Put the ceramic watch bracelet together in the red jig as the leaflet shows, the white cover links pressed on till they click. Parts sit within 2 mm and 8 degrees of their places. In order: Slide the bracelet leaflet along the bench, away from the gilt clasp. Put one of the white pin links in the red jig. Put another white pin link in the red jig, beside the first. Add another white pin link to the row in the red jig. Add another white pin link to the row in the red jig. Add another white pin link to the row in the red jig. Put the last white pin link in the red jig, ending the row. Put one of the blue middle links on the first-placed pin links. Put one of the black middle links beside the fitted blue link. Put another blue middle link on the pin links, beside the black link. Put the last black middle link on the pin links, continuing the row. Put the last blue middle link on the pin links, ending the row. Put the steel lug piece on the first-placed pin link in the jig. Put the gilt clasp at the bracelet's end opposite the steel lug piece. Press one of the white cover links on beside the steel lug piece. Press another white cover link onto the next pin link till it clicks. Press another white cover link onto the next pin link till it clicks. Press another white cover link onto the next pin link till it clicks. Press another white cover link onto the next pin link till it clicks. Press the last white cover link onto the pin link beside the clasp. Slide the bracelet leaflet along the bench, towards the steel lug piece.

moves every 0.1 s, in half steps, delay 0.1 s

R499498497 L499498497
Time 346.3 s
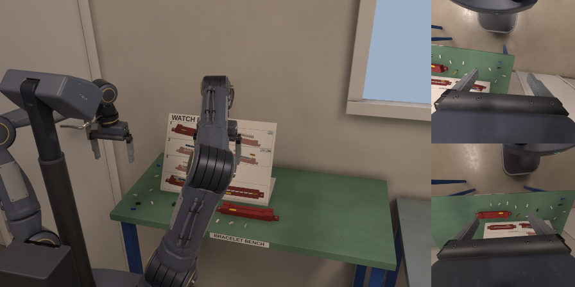C528 R498658512500600500403500526110e494617436 L414666534500600500403500526110e352616487

B502497500
B508489498
L501500498 B517478497
R506502501 B524467496
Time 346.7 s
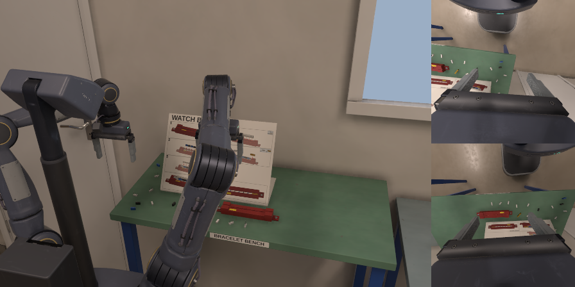C528 R503657513500600500403500526110e499617438 L419666536500600500403500526110e358616489

B530459495
B534454494
B536451493
B536451493
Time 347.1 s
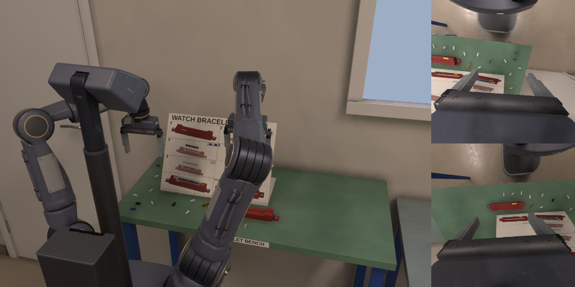C528 R527658521500600500404500528110e522617445 L444666545500600500404500528110e381616499

B534453494
B530459495
B525466495
B518476496
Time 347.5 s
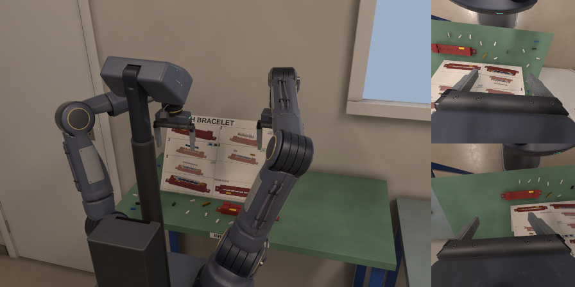C528 R550658527500600500404500530110e542617451 L467666553500600500404500529110e403616507

B510487498
hold
hold
hold
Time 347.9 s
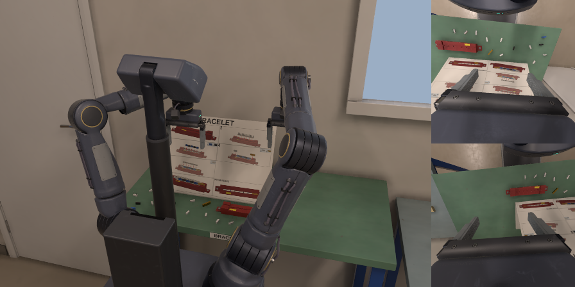C528 R553657528500600500405500530110e546617452 L470666554500600500404500530110e406616509

hold
hold
hold
hold
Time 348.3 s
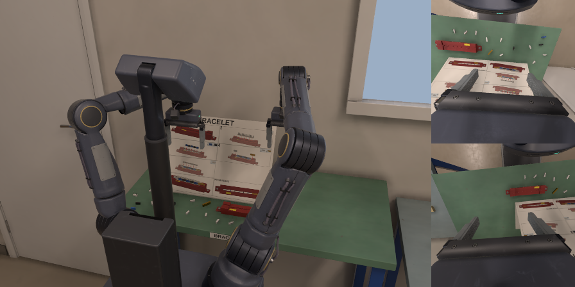C528 R554658528500600500405500530110e546617452 L470666554500600500404500530110e407616509

L496500500499496497460
L493502505499492495460
L488506509495486493460
L485508510493480489500
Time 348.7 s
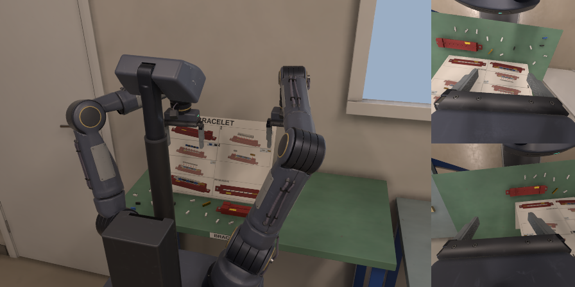C528 R554658528500600500405500530110e546617452 L469667555503600498403504524102e406616509

L481508512492476486460
L480508514490474485460
L479510516489474487466
L479510516489474487500
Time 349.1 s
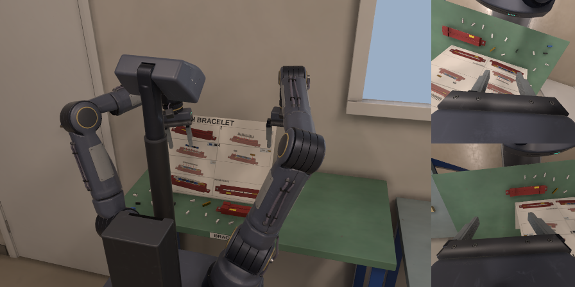C528 R554658528500600500405500530110e546617452 L465669559514599492401515505044e402616507

L479510516487472486500
L479510516486474488500
L479510516485474489500
L478510518484474488500
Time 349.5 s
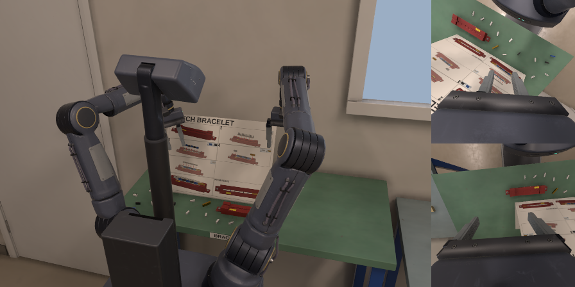C528 R554658528500600500405500530110e546617452 L461672563526596486404523483039e401617507

L479508516485474487500
L481508517484474488500
L479508516483476490500
L479510516483476490500
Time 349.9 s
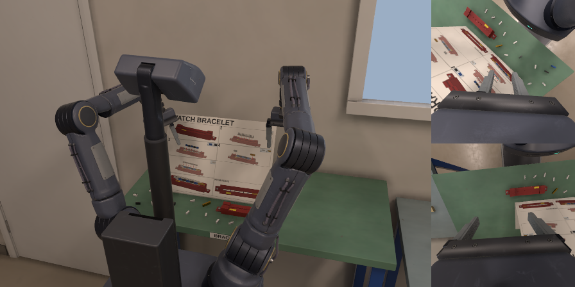C528 R554658528500600500405500530110e546617452 L457674567537591480412528462039e400617508

L479510516481474489500
L479508516480476491500
L479508516480478491500
L481508517480478491500
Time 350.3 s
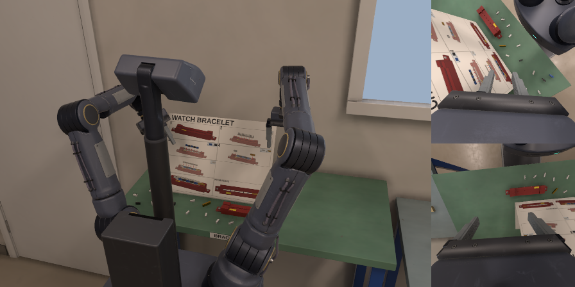C528 R554658528500600500405500530110e546617452 L452676571548584475423527442039e401618511

L479508516477476492500
L479508516477478492500
L479508516477478492500
L480508519477480492500
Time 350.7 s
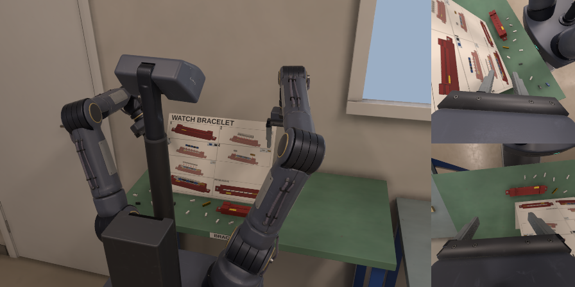C528 R554658528500600500405500530110e546617452 L448678575558576470436520426039e401619516

L480508519476480493500
L481508517476480493500
L481508517473482494500
L480508519473482494500
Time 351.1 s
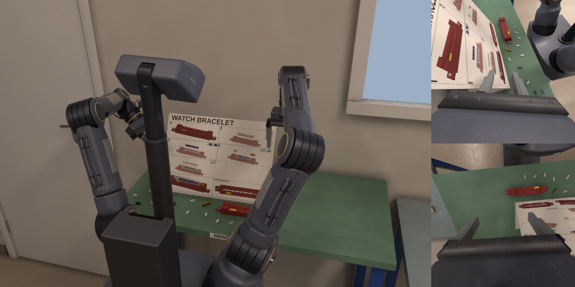C528 R554658528500600500405500530110e546617452 L444680579566567466448508415039e402622523

L481508521473482494500
L482506520473484494500
L484506521473484494500
L485506522472484493500
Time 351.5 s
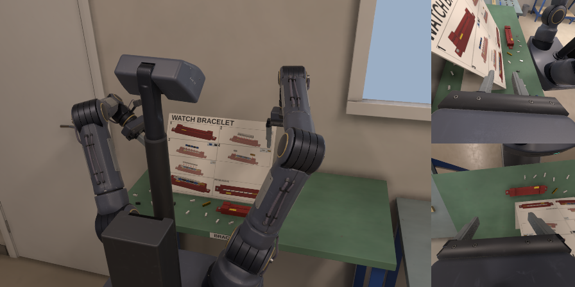C528 R553658528500600500405500530110e546617452 L440682584574556462459492409039e402626531

L489506524471486495500
L492506526471486495500
L497504526472488496500
L503502527471488495500
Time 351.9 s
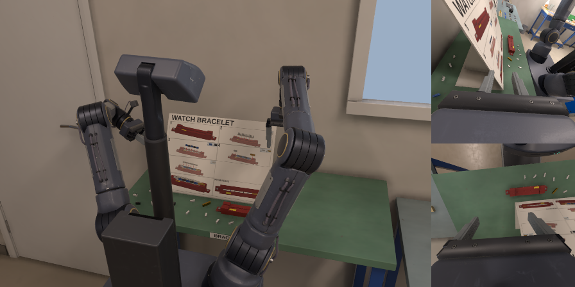C528 R553658528500600500405500530110e546617452 L438683590579545459468473409039e402632540

L511498525471488495500
L516496521472490496500e490528529
L515496518476492498500e483526522
L514496515480494498500e483524518
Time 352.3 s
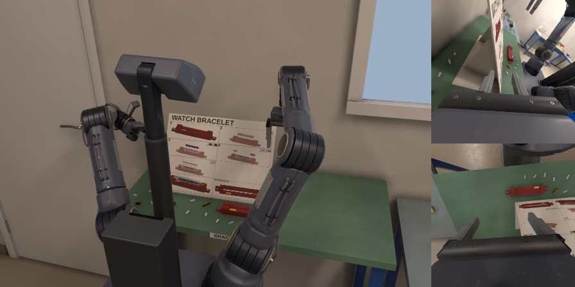C528 R553658528500600500405500530110e546617452 L441683595584534457474456414039e400638547

L515496513488496498500e489520515
L514496512494498499500e495516513
L508498509e495514509
L506500506498498499500e494510506
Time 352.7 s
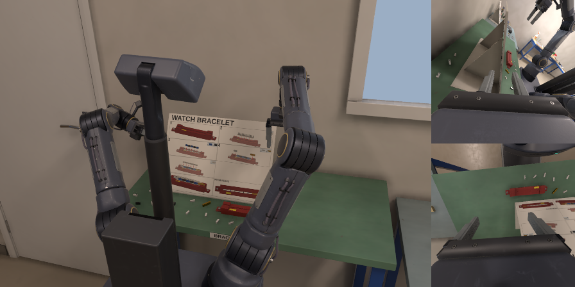C528 R554658528500600500405500530110e546617452 L443682599585530456475450417039e399642549

L503498502e496504502
hold
hold
hold
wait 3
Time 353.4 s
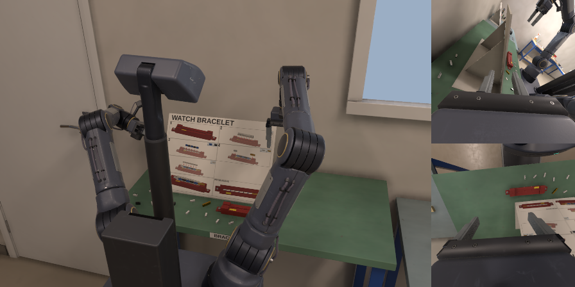C528 R553658528500600500405500530110e546617452 L444682599585529457475450417039e398642550

hold
hold
L500496496
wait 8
L511502497500502500500
L521506496
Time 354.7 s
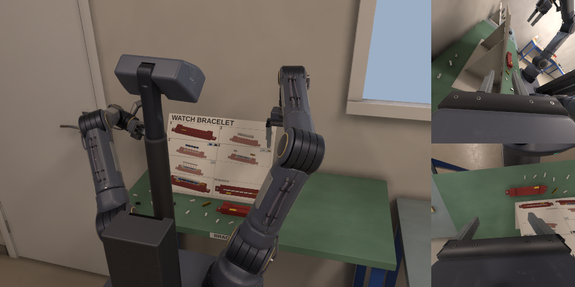C528 R553658528500600500405500530110e546617452 L444682599585529457475450417039e398642549

L534510485
L542512475
L539512476
L531510481
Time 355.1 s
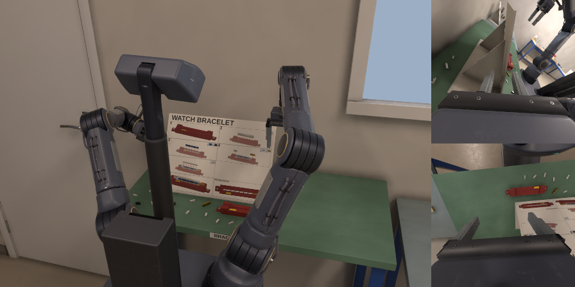C528 R553658528500600500405500530110e546617452 L452685596585529456474450417039e401640548

L520506489
L512502491
L506500494
hold
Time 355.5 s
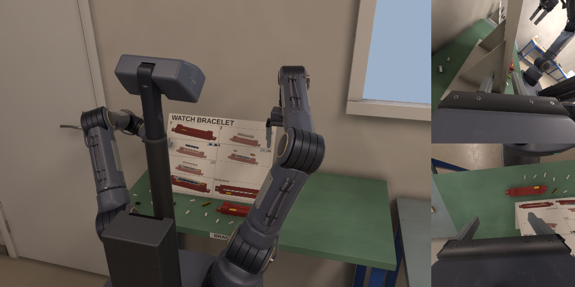C528 R553658528500600500405500530110e546617452 L456686594585529456474450417039e401639547

hold
L499498497500502500461
hold
hold
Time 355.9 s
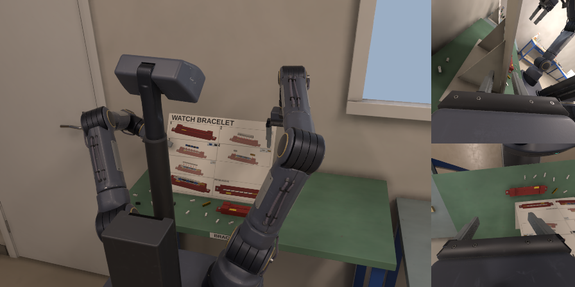C528 R553658528500600500405500530110e546617452 L456686594584529455474450418039e401639547

hold
hold
hold
hold
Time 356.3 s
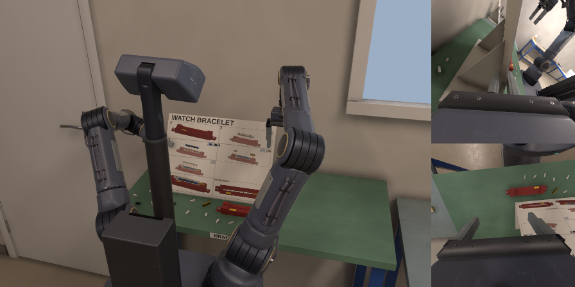C528 R553658528500600500405500530110e546617452 L456686594584529455474450418003e401639547

hold
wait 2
L509500496500500500500
L521500491
L535500488
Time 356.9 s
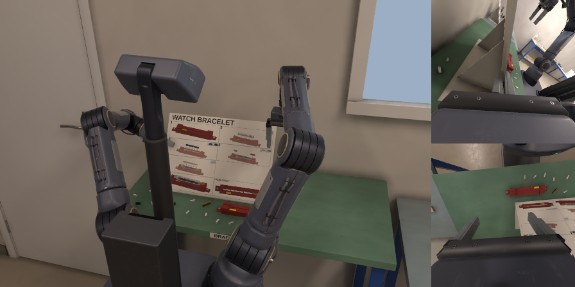C528 R553658528500600500405500530110e546617452 L457686593585529455474450417003e402638547

L546500485
L558500480
L564500477
L573500473
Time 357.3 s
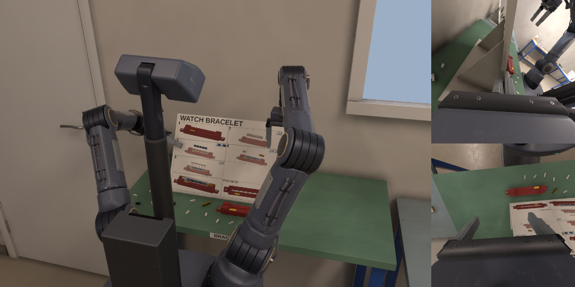C528 R553658528500600500405500530110e546617452 L467686590585529456474450417003e405636546

L578500473
L580500472
L578500473
L579500471
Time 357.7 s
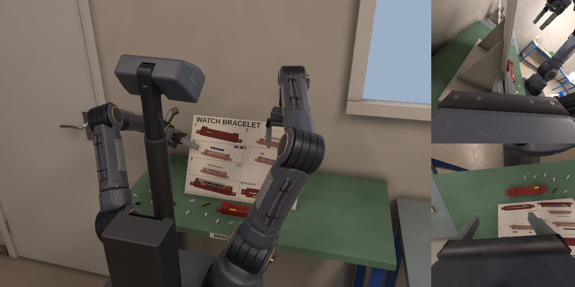C528 R554658528500600500405500530110e546617452 L484686585585529456474450417003e410634545

L579500471
L575500474
L571500476
L563500478
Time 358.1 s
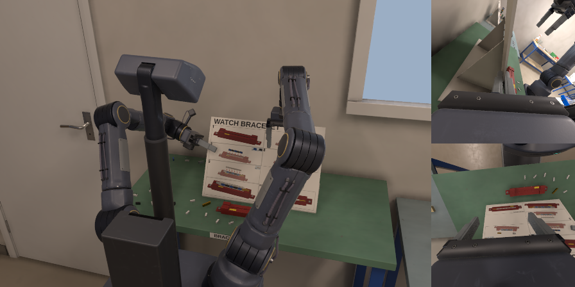C528 R554658528500600500405500530110e546617452 L500686580585529456474450417003e416634545

L553500480
L541500484
L530500487
L518500492
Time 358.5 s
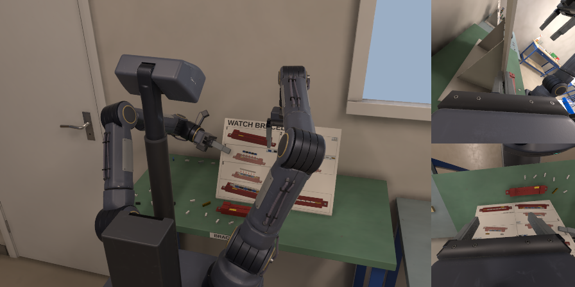C528 R554658528500600500405500530110e546617452 L511686577585529456474450417003e420634546

L510500494
hold
L501500498
hold
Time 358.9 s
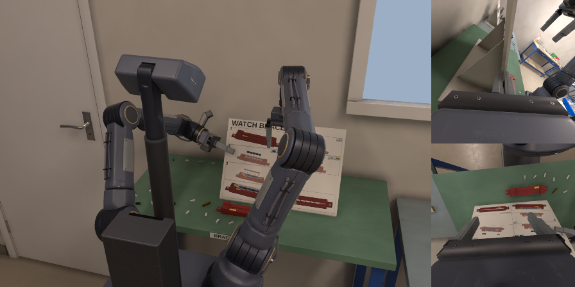C528 R554658528500600500405500530110e546617452 L513686576585529455474450417003e421634546

hold
L498500499500500500536
hold
hold
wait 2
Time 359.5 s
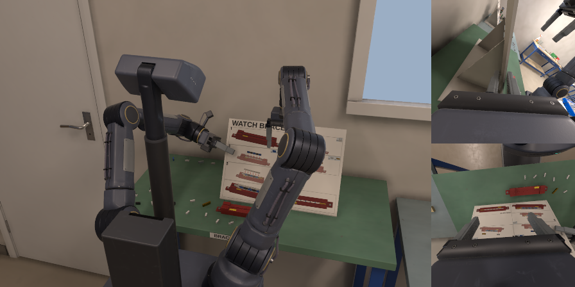C528 R554658528500600500405500530110e546617452 L513686576584529455474450418031e421634546

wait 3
L499498497
L497498498
L486494504
L472490512
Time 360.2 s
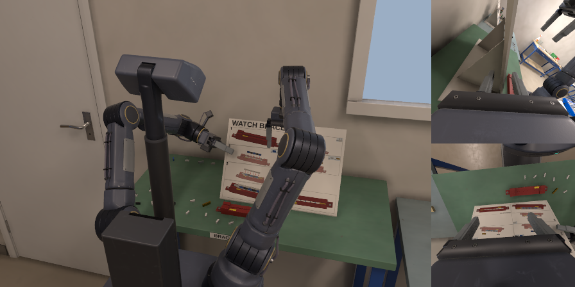C528 R554658528500600500405500530110e546617452 L513686576584529455474450418039e421634546

L461486519
L456484521
L459484520
L467488513
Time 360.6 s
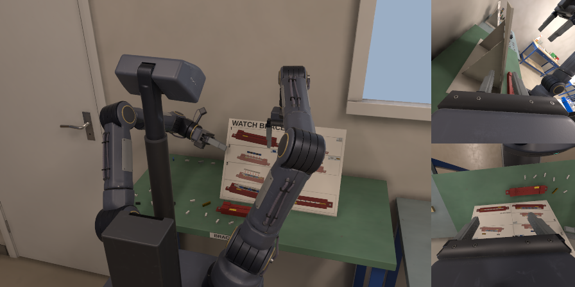C528 R554658528500600500405500530110e546617452 L505683580585529456474450417039e417634545

L479492509
L489494503
hold
hold
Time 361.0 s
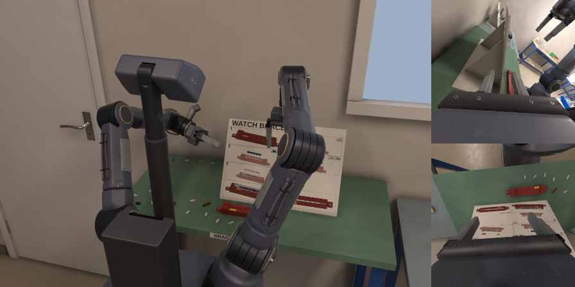C528 R554658528500600500405500530110e546617452 L501682582585529455474450417039e416634545

hold
L496502502504502500491
L494504506511502501500
L489508512517504503500
L487510515523506504500
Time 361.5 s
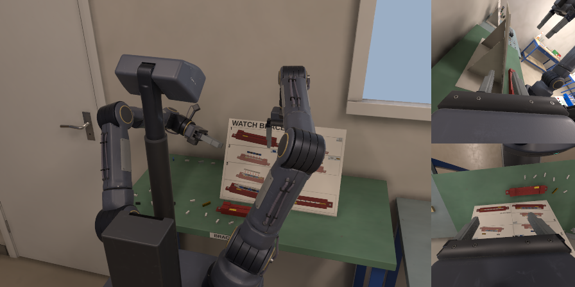C528 R554658528500600500405500530110e546617452 L500683584583533456473456415036e416634546

L484514521528508504500
L483516522529508505500
L480516523531510506500
L480516523531512506500
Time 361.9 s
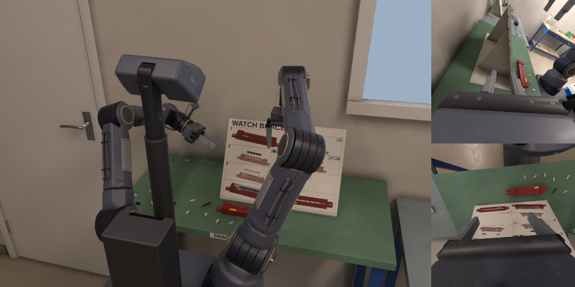C528 R554658528500600500405500530110e546617452 L496686589579546460469474409030e417634546

L480516523531512506500
L480516523531512506500
L480516523530514508500
L482516524530516508500
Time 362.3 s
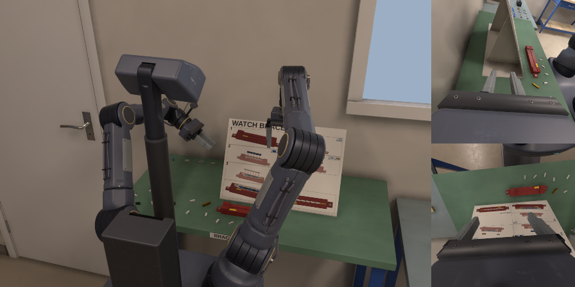C528 R554658528500600500405500530110e546617452 L492690595573558464460493408030e418635547

L481514526528516507500
L479514525528516507500
L480516523527516509500
L479516525529516510500
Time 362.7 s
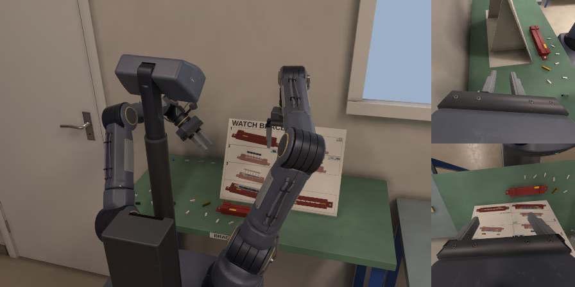C528 R554658528500600500405500530110e546617452 L488694600565570469449509414030e420636548

L479514525527518509500
L480514523526518508500
L479516525526520510500
L480514523525520512500
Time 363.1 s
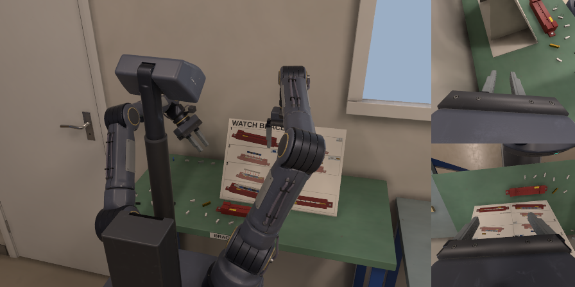C528 R554658528500600500405500530110e546617452 L483697606556579475437521425030e421637549

L479514525524520511500
L479514525524520511500
L479514525524522511500
L479514525524522511500
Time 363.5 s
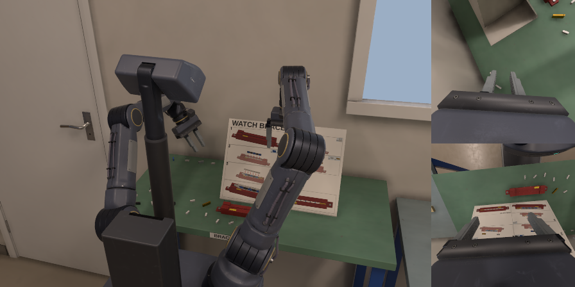C528 R554658528500600500405500530110e546617452 L479701612545587482424527441030e424638550

L479514525521522512500
L480514523520522514500
L479514525520524514500
L479514525520524514500
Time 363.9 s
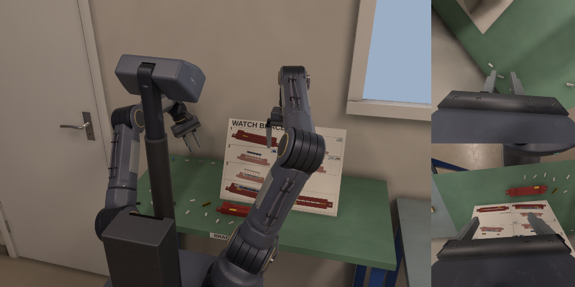C528 R554658528500600500405500530110e546617452 L475704618534593489413527459030e426639551

L477516524520524514500
L479516525519524515500
L480516523516524516500
L480516523516524516500
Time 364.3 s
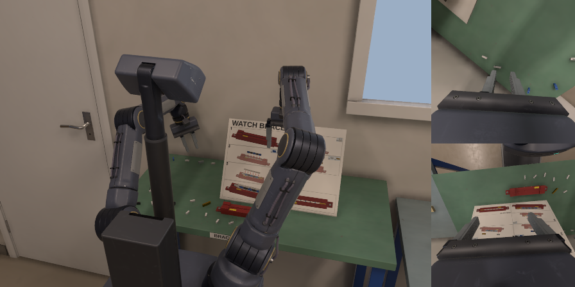C528 R554658528500600500405500530110e546617452 L470708623522597497404521480030e428641553

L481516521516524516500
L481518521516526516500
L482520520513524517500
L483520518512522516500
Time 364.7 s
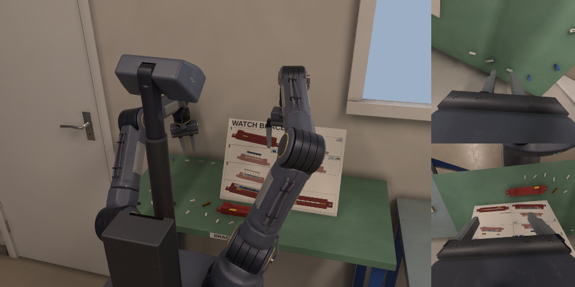C528 R554658528500600500405500530110e546617452 L466712628510599505401510500030e431642553

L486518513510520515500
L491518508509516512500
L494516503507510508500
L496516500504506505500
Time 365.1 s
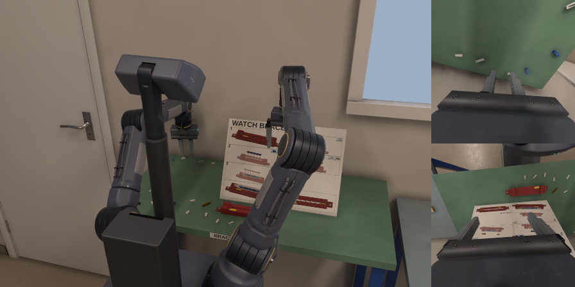C528 R554658528500600500405500530110e546617452 L464716631502599510401501512030e433643554

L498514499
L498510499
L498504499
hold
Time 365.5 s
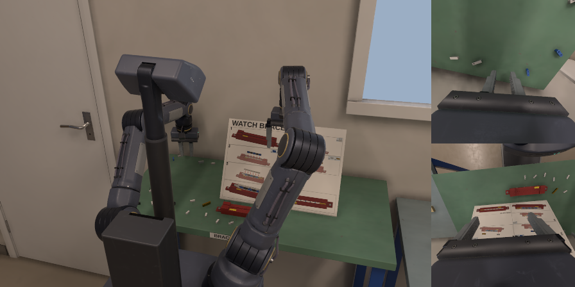C528 R554658528500600500405500530110e546617452 L464719631501599511401500513030e433643554

hold
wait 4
L499488497500500500540
L498474496500500500540
L497458494497500501540
